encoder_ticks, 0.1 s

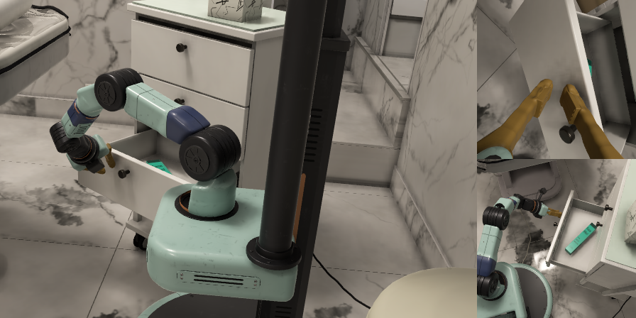R joints 29 64 77 -74 52 85, 337 -346 422, -17 -77 -62, -79 -27 55, 13. Torso joints 272. Camera 15 904 1026, -1 -91 -41, -100 -3 9
2378,2781,2921,1205,2634,3017,13,272

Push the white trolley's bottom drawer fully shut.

2415,2777,2939,1165,2607,3027,13,272
